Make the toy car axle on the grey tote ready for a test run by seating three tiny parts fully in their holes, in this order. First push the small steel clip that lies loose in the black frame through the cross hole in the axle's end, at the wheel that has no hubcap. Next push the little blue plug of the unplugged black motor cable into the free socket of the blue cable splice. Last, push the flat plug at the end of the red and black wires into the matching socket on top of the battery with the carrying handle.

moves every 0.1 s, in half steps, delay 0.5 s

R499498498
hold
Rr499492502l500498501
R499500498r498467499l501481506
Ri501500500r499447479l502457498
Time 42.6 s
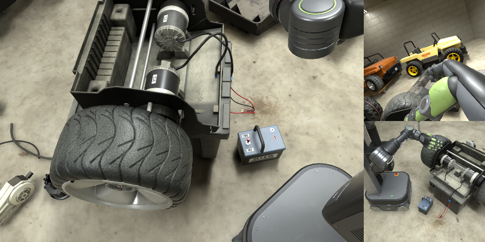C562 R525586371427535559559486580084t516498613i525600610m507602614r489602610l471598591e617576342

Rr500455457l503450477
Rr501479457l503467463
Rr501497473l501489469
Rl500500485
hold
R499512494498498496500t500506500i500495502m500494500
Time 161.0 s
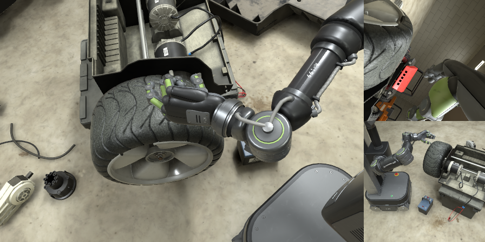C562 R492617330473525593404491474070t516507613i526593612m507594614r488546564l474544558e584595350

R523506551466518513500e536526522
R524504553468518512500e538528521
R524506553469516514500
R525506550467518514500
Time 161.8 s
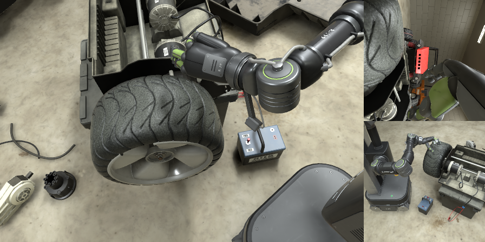C562 R502621351486562577405468508070t516507613i526593612m507594614r488546564l474544558e599604359

R526506552467518514500e537526506
R526506552467518514500
R526508552467516514500
R526510552468516512500
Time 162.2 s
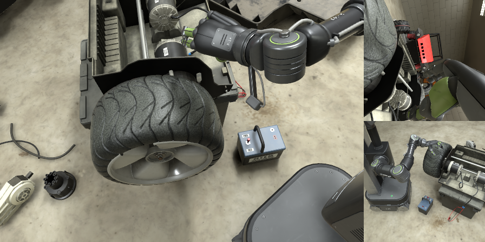C562 R507623360487577562411463527070t516507613i526593612m507594614r488546564l474544558e607608361

R526512552469516514500
R526524547469514514500
R531540545468510516500
R534562541470506515500
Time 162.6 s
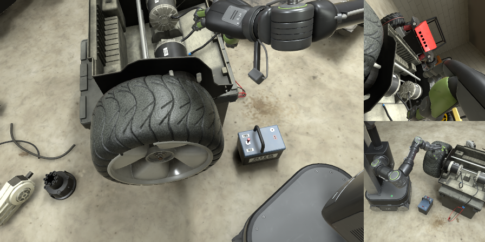C562 R512625371485589544419464546070t516507613i526593612m507594614r488546564l474544558e615612362

R537582537471502517500
R538596530471498519500
R539602529472496521500
R539604529474498520500
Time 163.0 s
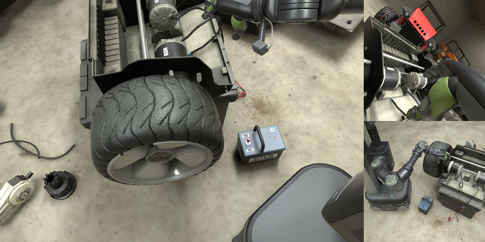C562 R518629380480595525427468561070t516507613i525593612m507594614r488546564l474544558e623616362

R539604532473498518500
R539606532473496518500
R538604530472496521500
R537602528472498521500
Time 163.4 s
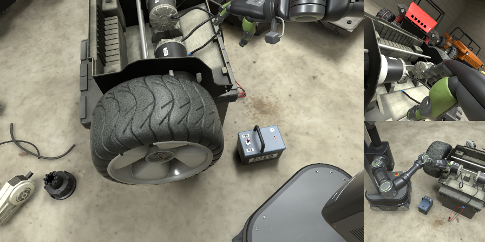C562 R525646387468595505431473568070t516507613i525593612m507594614r488546564l474544558e636623358

R535594525474504520500
R530586519476510519500
R523578506478516518500
R517566498478522518500
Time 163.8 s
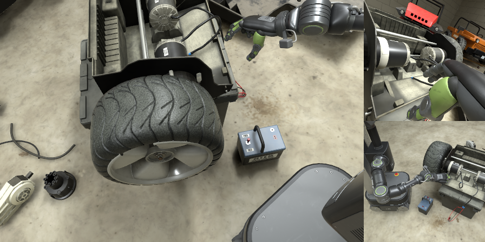C562 R531664392458590489433477570070t516507613i525593612m507594614r488546564l474544558e642626354

R513558491480526517500
R512554487480530517500
R511554486480530514500
R511554486480530514500
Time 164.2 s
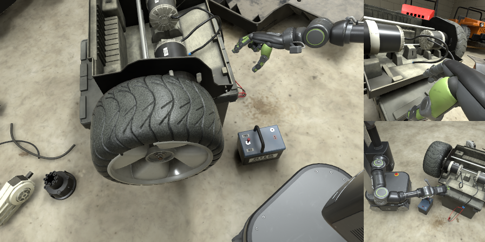C562 R538684397446580474437481575070t516507613i525593612m507594614r488546564l474544558e644630353

R511554486479528515500
R512552487479528515500e508558467
R511544490484526513500e504544473
R507530492489518510500e502530481
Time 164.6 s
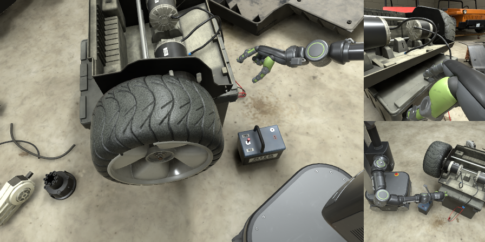C562 R541697396430567475456487589070t516507613i525593612m507594614r488546564l474544558e645638350

R504516494494510505500e502516490
Re501504497
hold
hold
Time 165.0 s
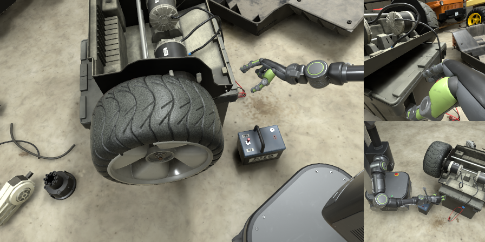C562 R543707394420556481474497597070t516507613i525593612m507594614r488546564l474544558e647649345

hold
hold
hold
R497498499
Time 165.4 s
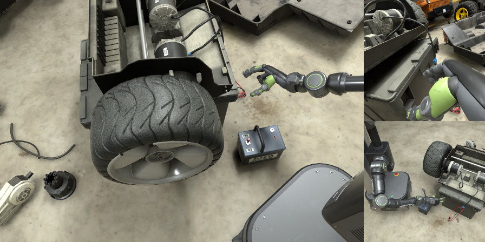C562 R544710393417553484481500598070t516507613i525593612m507594614r488546564l474544558e647651343

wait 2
R500500500
hold
R497500499
R495502498
